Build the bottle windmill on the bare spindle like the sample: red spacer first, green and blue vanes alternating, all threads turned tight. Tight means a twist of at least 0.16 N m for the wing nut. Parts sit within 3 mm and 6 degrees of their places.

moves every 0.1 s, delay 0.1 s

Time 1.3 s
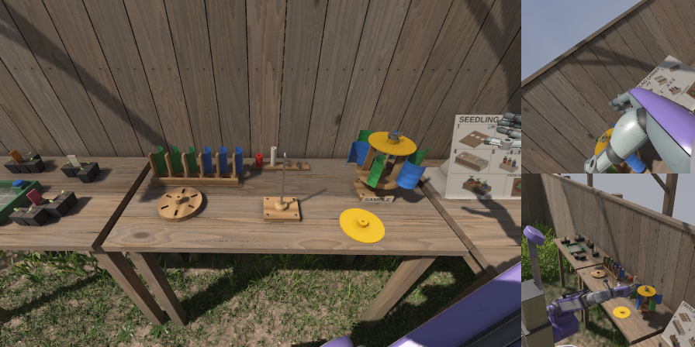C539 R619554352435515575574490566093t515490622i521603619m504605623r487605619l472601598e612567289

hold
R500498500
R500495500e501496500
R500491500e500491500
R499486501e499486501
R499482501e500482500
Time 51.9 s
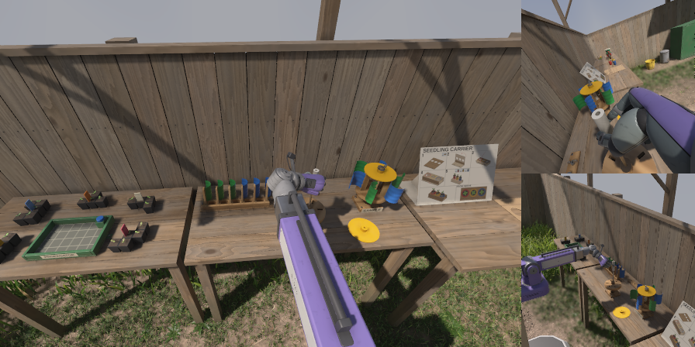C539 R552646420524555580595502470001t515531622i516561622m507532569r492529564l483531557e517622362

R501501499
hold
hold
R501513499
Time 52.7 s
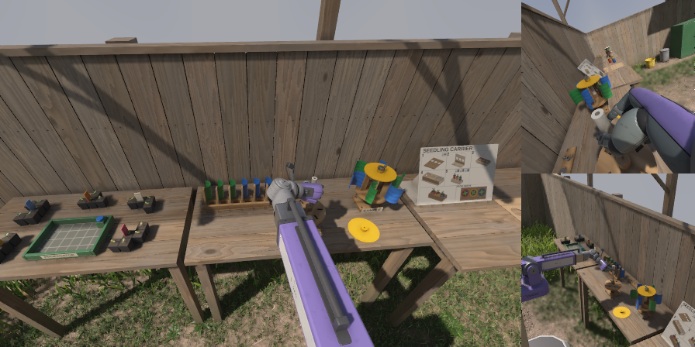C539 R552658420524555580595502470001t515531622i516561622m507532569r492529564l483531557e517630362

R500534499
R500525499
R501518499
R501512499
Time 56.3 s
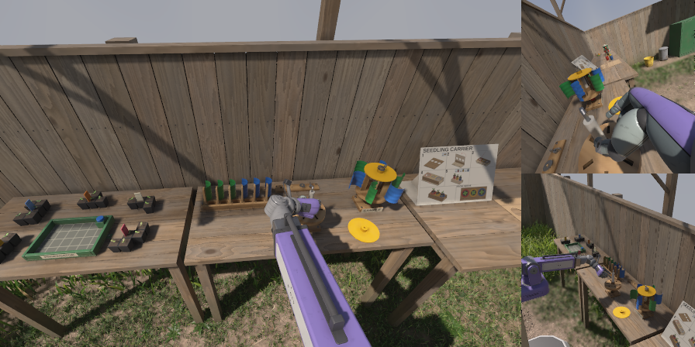C539 R550670413524555580595502470030t515517623i516580623m505542598r491531578l482532570e515640355

Rt500478498i506519496m501557518
Rt500487498i506511497m502538505
Rm502521499
hold
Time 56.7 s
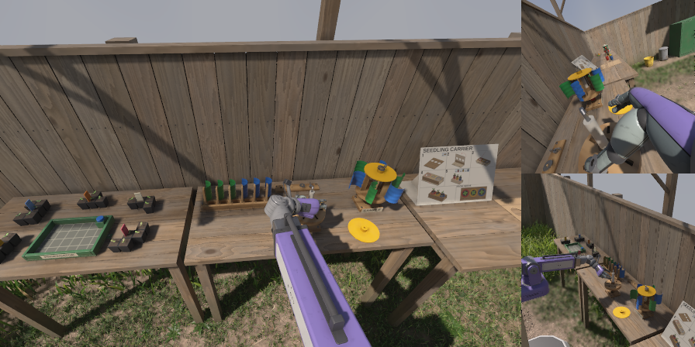C539 R550670413524555580595502470093t515491622i523603619m506600623r491531578l482532570e515640355

R501498500499500499500t500502500i501498501m500498500
R502492502496497494500t500506500i500495502m500492500
R503485504492494488500t500509500i500492502m500489500
R503481506490492485500t500510500i500490503m500489500
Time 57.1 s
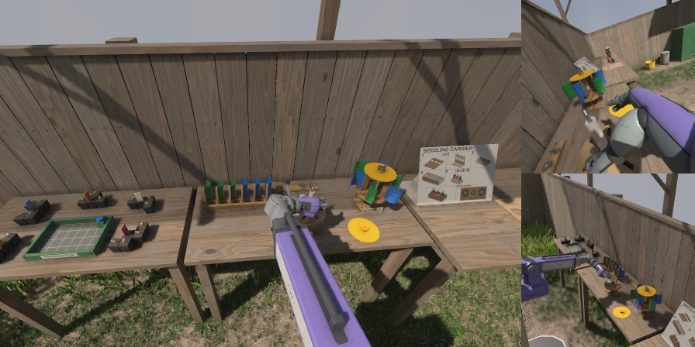C539 R550668414525557578596496472091t515494622i524601620m506599623r491531578l482532570e515640356

R502480507489492485500t500511500i500490502m500489500
R501480508489491485500t500511500m500489500
R500481509489490486500t500511500i500493501m500488500
R498483510489489486500t500509500i500492501m500488500
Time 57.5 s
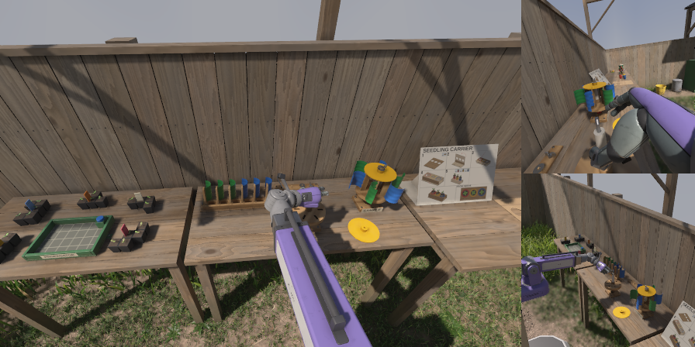C539 R550660417529564572595472487066t515507622i524590623m506586623r491531578l482532570e515636357

R497483510489489487500t500507500i500489500m500488500
R495484511489488487500t500506500i500488500m500489500
R494485513489487488500t500506500
R492488514489487488500t500506500i500492500m500495500
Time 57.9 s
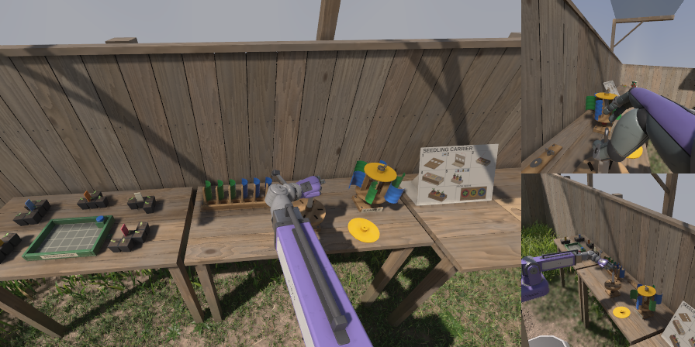C539 R549654421530569566589455508044t515516622i524577623m506571623r491531578l482532570e515632358

R491490514490487489500t500507500m500496500
R489493514490486489500t500507500i500494500
R488494514489485490500t500508500i500494500
R487496513489485491500t500505500
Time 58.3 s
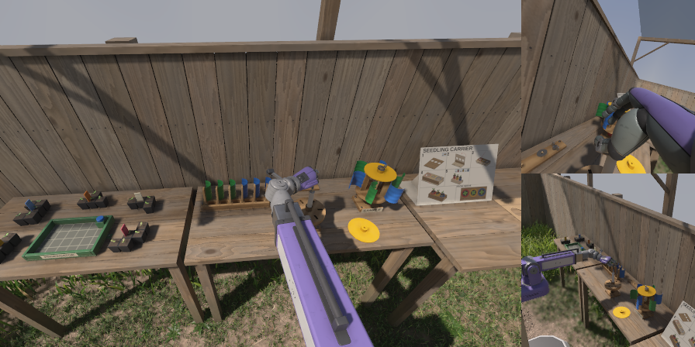C539 R544651427529575559575444534028t515524622i524569623m506566623r491531578l482532570e515629361

R487498513490484491500t500505500
R487501513490484492500t500504498i500497499m500498499r500500499l501500500
R487502512490484492500t499502500i500499500m501500500l501500501
R487503511490483493500m501500500
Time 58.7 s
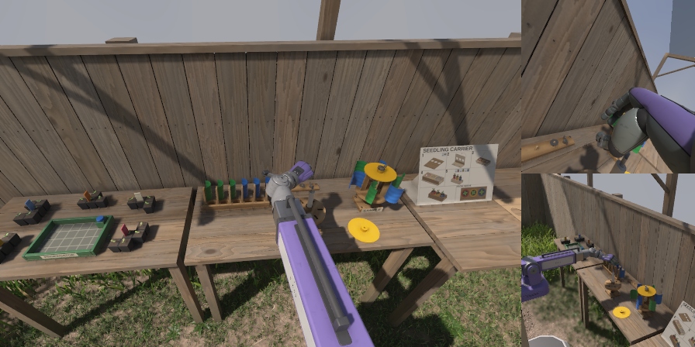C539 R538651433526580553558443558020t515530621i524565623m506565622r491531578l482532570e516627363

R487504511491482493500i500501500m500501500
R487504511491482493500
R488505510492483494500
R488506509492482494500
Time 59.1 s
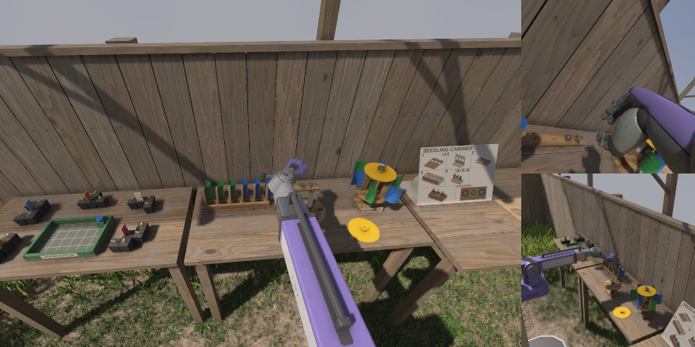C539 R533653437523584549539446575022t515529622i524566623m506566623r491531578l482532570e518626365

R488507509492482495500
R488507509492481495500
R488507509493481495500
R489507508494480495500
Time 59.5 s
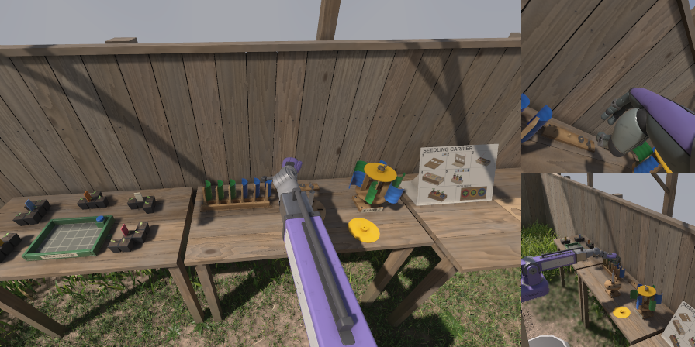C539 R528656441518588544514453587022t515529622i524566623m506566622r491531578l482532570e521625368

R489508508494480495500
R490508508495480495500
R490509507495480495500
R489509507495480495500
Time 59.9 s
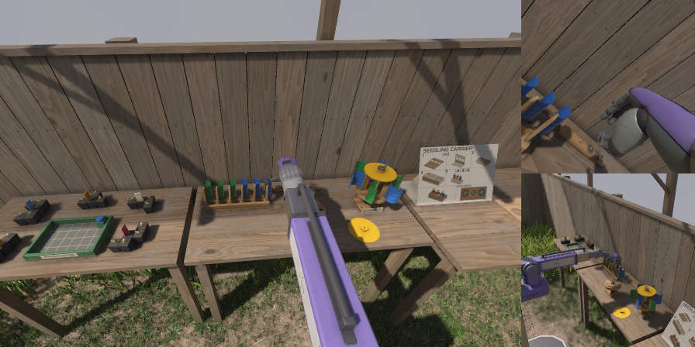C539 R522660445512590541483461590022t515529622i524566623m506566622r491531578l482532570e526625374

R489509506496480495500
R490509506497480496500
R491510505497479496500
R491510506498479495500
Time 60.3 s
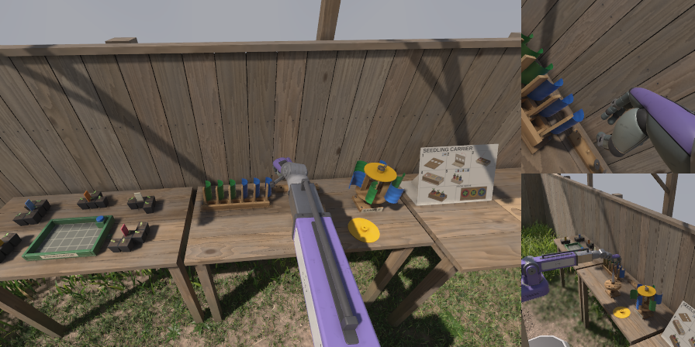C539 R518664447508591540460466585022t515529622i524566623m506566622r491531578l482532570e529626379

R491510506499480495500
R491510505499480495500
R491510504500479495500
R492510504501479494500
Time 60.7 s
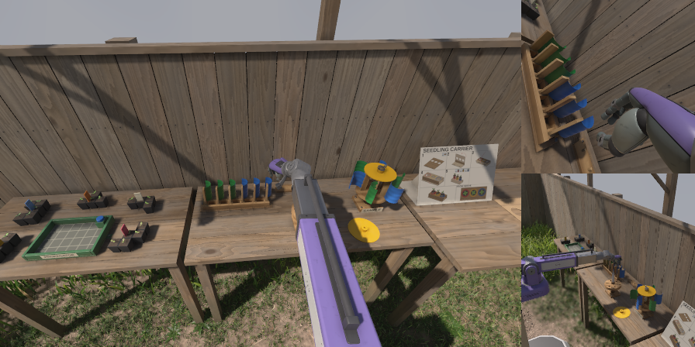C539 R514668449503592540435472571022t515529622i524566623m506566622r491531578l482532570e533628386

R493510504501480494500
R493510504502480494500
R493510504502480494500
R493510503503481494500
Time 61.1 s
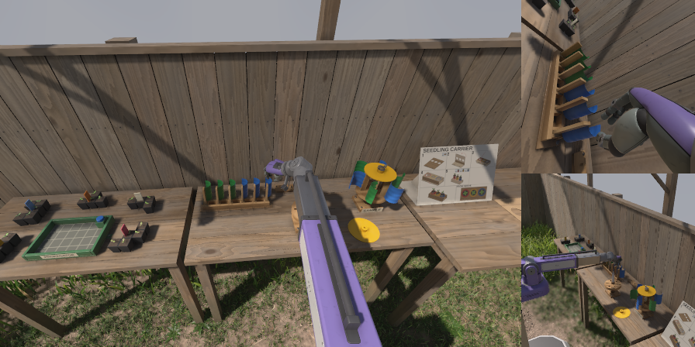C539 R510673451500591542416477549022t515529622i524566623m506566622r491531578l482532570e536631394

R493510503504481493500
R494510502504481493500
R494510502505481493500
R495511501505481493500
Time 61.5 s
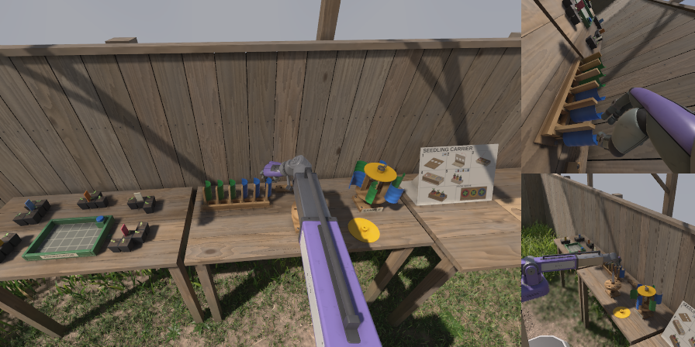C539 R507678453496588547403485520022t515529622i524566623m506566622r491531578l482532570e537634402

R496511501506482493500
R497512501507483493500
R498512500506485493500
R500513499504490495500
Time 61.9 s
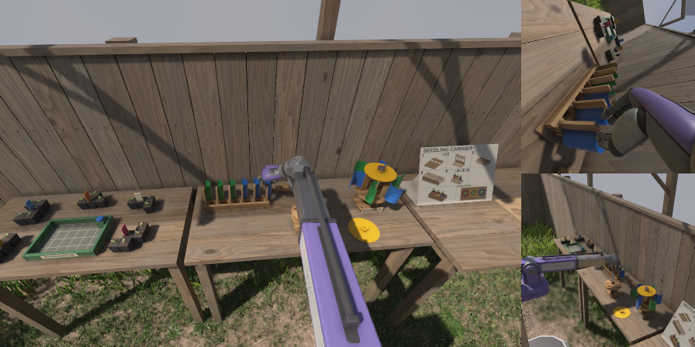C539 R505683454493584554400495495022t515529622i524566623m506566622r491531578l482532570e536638406

R501513499
R501511499
R500507499
R500503499
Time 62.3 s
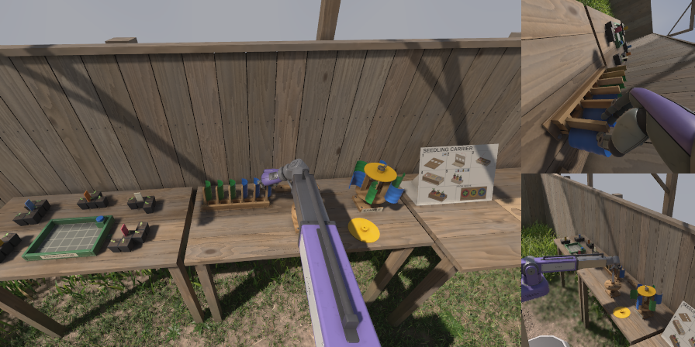C539 R505687454493583555400497492022t515529622i524566623m506566622r491531578l482532570e536641407

hold
R501499499
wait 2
Rt500505499i500499500m500497500
Rt500506499i500497500m500496500
hold
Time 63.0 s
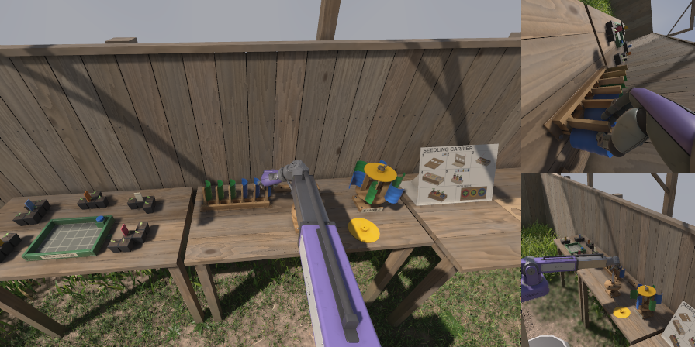C539 R505688454493584555400497492021t515530622i524566623m506566622r491531578l482532570e536642407

Rt500504500i500497500m500496500
Rt500503501i500497500m500496501
Ri500497500m500496501
Rt500503500i500497499m500495500
